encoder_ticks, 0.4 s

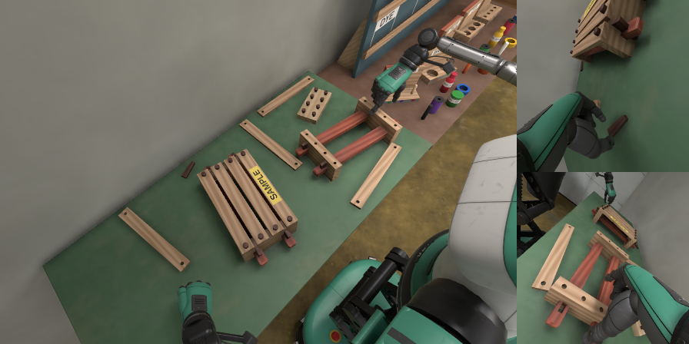R joints 93 81 -85 82 129 -82 -83, 470 -411 113, 1 6 -100, 17 98 6, 69, tips 15 -12 123, 15 101 125, 6 44 74, -10 40 66, -22 39 59. L joints 104 109 -108 125 75 -35 -30, 431 423 51, 28 31 -91, -75 67 0, 16, tips 15 -25 124, 15 -68 125, 6 -43 74, -10 -40 66, -22 -39 59. Torso joints 203. Base. Camera 227 330 828, 42 -32 -85, -68 -73 -6
3108,2965,1085,2977,3519,1118,1107,69,15,-12,123,15,101,125,6,44,74,-10,40,66,-22,39,59,3232,3289,814,3468,2905,1645,1702,16,15,-25,124,15,-68,125,6,-43,74,-10,-40,66,-22,-39,59,203,0,0,2048

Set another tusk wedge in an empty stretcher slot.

3108,2964,1085,2976,3519,1118,1107,70,15,-11,123,16,105,124,6,44,75,-10,40,66,-21,39,59,3222,3265,797,3452,2879,1670,1726,16,15,-25,125,15,-68,126,6,-43,74,-10,-40,66,-21,-39,59,203,0,0,2048
